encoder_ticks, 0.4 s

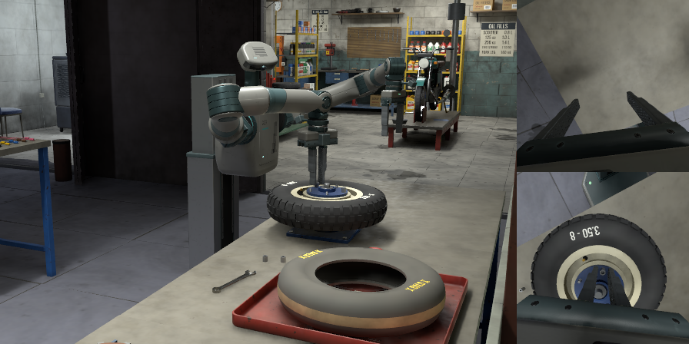R joints 131 63 -119 130 -71 86 95, 440 -331 919, 1 0 -100, 55 83 0, 23. L joints 113 46 -89 104 -69 103 -134, 554 258 1015, 0 -1 -100, -24 -97 1, 114. Torso joints 544. Base. Camera 1075 -2226 1354, -40 89 -20, 91 41 0
3544,2767,697,3522,1238,3026,3125,23,3337,2577,1040,3233,1258,3221,525,114,544,0,0,2048

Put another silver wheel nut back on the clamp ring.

3568,2838,722,3463,1247,3117,2883,23,3337,2577,1040,3233,1258,3221,525,114,544,0,0,2048
